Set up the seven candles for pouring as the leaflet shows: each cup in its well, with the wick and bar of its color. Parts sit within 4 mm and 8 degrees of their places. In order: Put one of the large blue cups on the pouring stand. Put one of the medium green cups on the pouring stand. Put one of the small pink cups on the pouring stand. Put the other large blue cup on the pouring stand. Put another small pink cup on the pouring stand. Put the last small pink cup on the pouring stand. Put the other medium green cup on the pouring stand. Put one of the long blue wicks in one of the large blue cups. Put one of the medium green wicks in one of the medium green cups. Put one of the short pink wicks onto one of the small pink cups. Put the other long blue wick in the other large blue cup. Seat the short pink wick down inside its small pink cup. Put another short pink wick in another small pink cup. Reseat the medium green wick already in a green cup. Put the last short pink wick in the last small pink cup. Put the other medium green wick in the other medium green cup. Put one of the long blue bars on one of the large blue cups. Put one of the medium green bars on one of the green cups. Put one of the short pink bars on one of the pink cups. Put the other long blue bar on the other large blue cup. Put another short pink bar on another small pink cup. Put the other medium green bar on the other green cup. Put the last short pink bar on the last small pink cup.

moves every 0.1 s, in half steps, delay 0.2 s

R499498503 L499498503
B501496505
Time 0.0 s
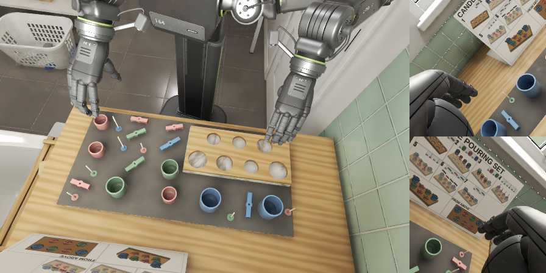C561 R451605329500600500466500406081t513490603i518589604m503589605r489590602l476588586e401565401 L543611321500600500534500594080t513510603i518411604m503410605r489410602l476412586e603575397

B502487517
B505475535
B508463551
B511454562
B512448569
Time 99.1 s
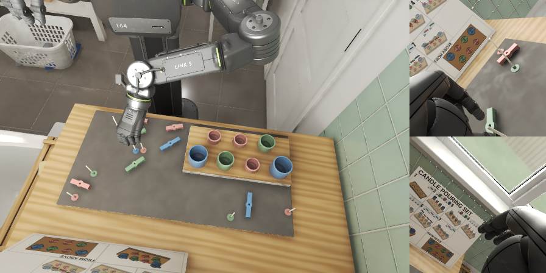C561 R449555331495599490479489403081t513490603i518589604m503590605r489590602l476588586e400534407 L452658331497600494539507592009t512476605i513445605m505463562r492466556l482467550e535596368

hold
hold
hold
Lt500493500i500505500
L501498502
Lt500493500i500506500m500500501
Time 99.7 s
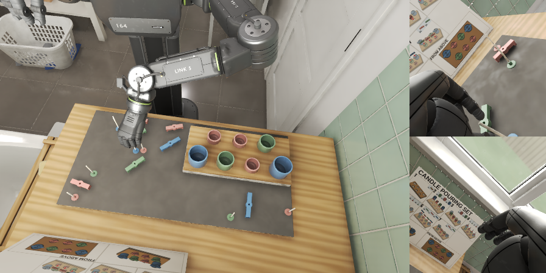C561 R449555331495599490479489403081t513490603i518589604m503590605r489590602l476588586e400534407 L452661331497600494539506592009t512476605i513446605m505463562r492466556l482467550e535598367

Lt500494500i501506500
Lt500494500i501506500
Lt500495499i501506499
Lm500500499r500500499
Lt500497499l500500499
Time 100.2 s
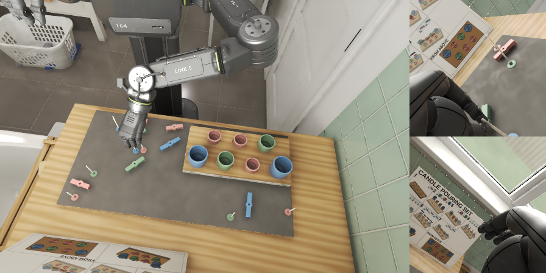C561 R449555331495599490479489403081t513490603i518589604m503590605r489590602l476588586e400534407 L452661331497600494539506592000t512466605i514454606m505463563r492466556l482467550e535598368

Lm500500498
Lr500500499
hold
Ll500500499
hold
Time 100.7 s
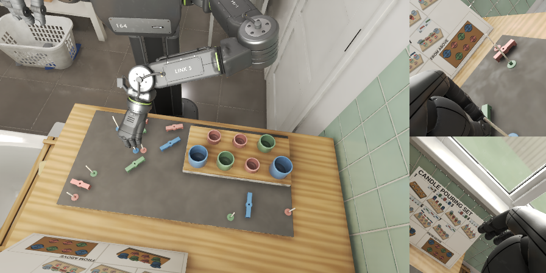C561 R449555331495599490479489403081t513490603i518589604m503590605r489590602l476588586e400534407 L452661331497600494539506592000t512464604i514456605m505463561r492467554l482467549e535598368

Lt501501500i500499500
Lt500508500i499494500m500500501r500500501l501500501
Lt501511500i499490500l500500501
Lt500510500i499491500m500500502l500500501
Ll500500501
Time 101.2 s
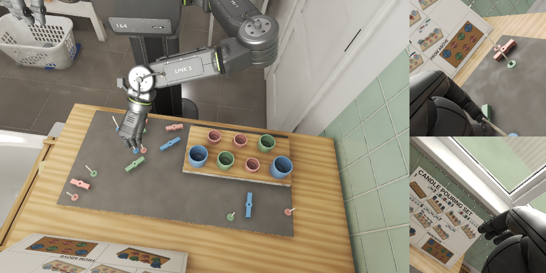C561 R449555331495599490479489403081t513490603i518589604m503590605r489590602l476588586e400534407 L452661331497600494539506592000t512468605i514453605m505463561r492467555l482467549e535598368

hold
hold
L501498502
L501488502e501486502
L501476502
L499466503
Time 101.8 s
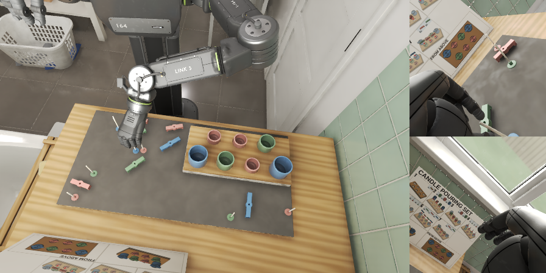C561 R449555331495599490479489403081t513490603i518589604m503590605r489590602l476588586e400534407 L452661331497600494539506592009t513476605i513446605m505463563r492467555l482467550e535598368

L499464503
L499472503
hold
hold
hold
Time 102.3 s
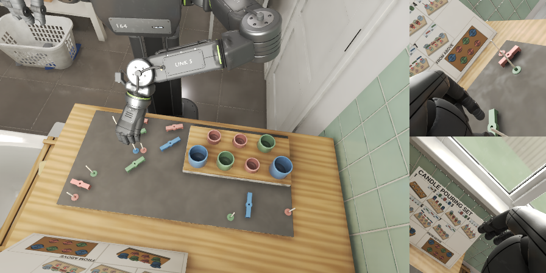C561 R449555331495599490479489403081t513490603i518589604m503590605r489590602l476588586e400534407 L452655331497600494539507592009t512476605i513446605m505463563r492467555l482467550e535594368

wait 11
L498488501
L498480501
L498488501
L501504502
L501512502
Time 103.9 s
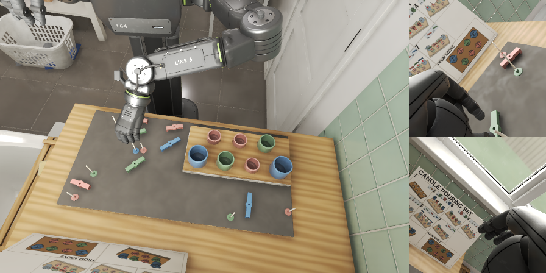C561 R449555331495599490479489403081t513490603i518589604m503590605r489590602l476588586e400534407 L452654331497600494539506592009t512476605i513446605m505463563r492467555l482467550e535593369

L501510502
hold
hold
hold
L499514503499500498500
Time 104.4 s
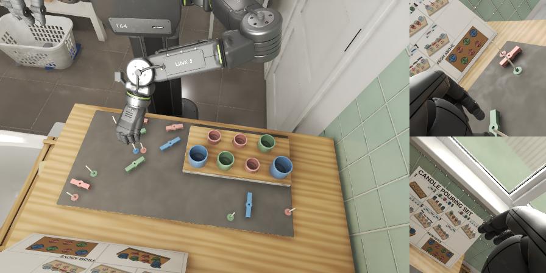C561 R449555331495599490479489403081t513490603i518589604m503590605r489590602l476588586e400534407 L453655331497600494539506592009t512476605i513446605m505463563r492467555l482467550e536594368

L497526503
L497534503
L499532503e494514495
L499522503
hold
L499504503
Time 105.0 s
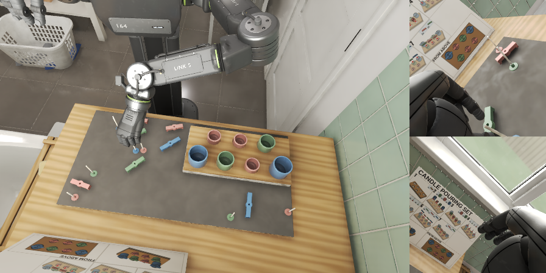C561 R449555331495599490479489403081t513490603i518589604m503590605r489590602l476588586e400534407 L452660331498600494539506592009t512476605i513446605m505463563r492467555l482467550e535596368

hold
hold
hold
Lt500494500i500505500
L501498502
Lt500494500i500506500
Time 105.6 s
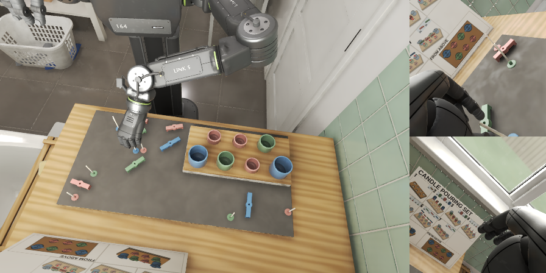C561 R449555331495599490479489403081t513490603i518589604m503590605r489590602l476588586e400535407 L452661331498600494539506592008t512476605i513446605m505463563r492467555l482467550e534596367

Lt500495500i501506500
Lt500495500i501506500
Lt500495500i501506500
Lt500498499i500503499
Lt500497499i500504499m500501499l500500499
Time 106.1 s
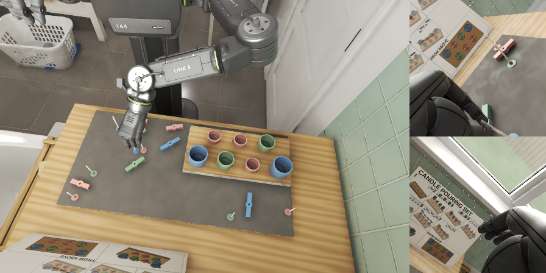C561 R449555331495599490479489403081t513490603i518589604m503590605r489590602l476588586e400535407 L452661331498600494539506592000t513467605i514454606m505463563r492467555l482467550e534596367

Lt500497499i500503499m500501498r500500499
hold
hold
Lt500498500i500501500
Lt500504500i499496500
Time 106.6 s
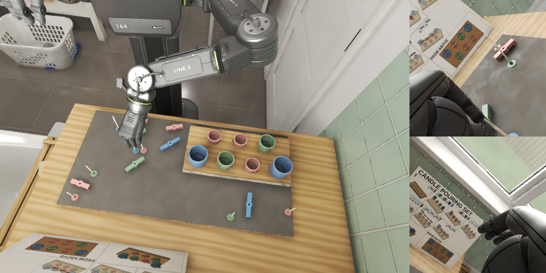C561 R449555331495599490479489403081t513490603i518589604m503590605r489590602l476588586e400535407 L452661331498600494539506592000t512465605i514457605m505464561r492467554l482467549e534596367

Lt501509500i499490500m500500501r500500501l500500501
Lt500510500i498487500
Lt500508500i499491499
hold
hold
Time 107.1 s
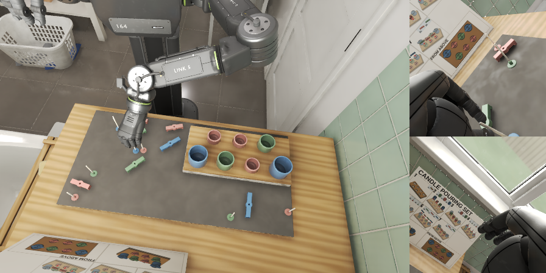C561 R449555331495599490479489403081t513490603i518589604m503590605r489590602l476588586e400535407 L452661331498600494539506592005t512473605i513448606m505464562r492467555l482467550e534596367

hold
L501492502
L501482502
L501470502
L499464503
L499468503
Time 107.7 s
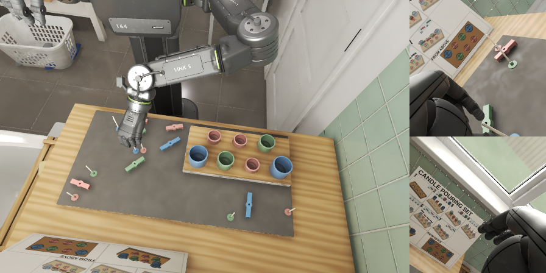C561 R449555331495599490479489403081t513490603i518589604m503590605r489590602l476588586e400535407 L453660331498600494539506592008t512476605i513446605m505464562r492467555l482467550e535596368

L499478503
hold
hold
hold
hold
